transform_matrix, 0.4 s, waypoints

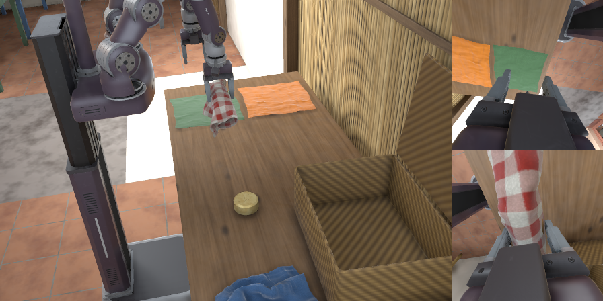R 369 -58 274, 1 1 -100, 100 -3 1, 71. L 320 219 310, -1 0 -100, -100 3 1, 69. Base. Camera 181 -1540 1011, 11 83 -54, 98 -18 -8
right matrix: 0.026 1.000 0.007 0.369 1.000 -0.026 0.006 -0.058 0.006 0.007 -1.000 0.274; gripper: 0.071
left matrix: -0.027 -1.000 -0.010 0.320 -1.000 0.027 0.004 0.219 -0.004 0.010 -1.000 0.310; gripper: 0.069
base: 0.000 0.000 0.000

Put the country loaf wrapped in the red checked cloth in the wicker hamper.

right matrix: 0.025 1.000 0.007 0.369 1.000 -0.025 0.006 -0.058 0.006 0.007 -1.000 0.275; gripper: 0.068
left matrix: -0.027 -1.000 -0.010 0.320 -1.000 0.027 0.004 0.220 -0.004 0.010 -1.000 0.310
base: 0.000 -0.001 0.000
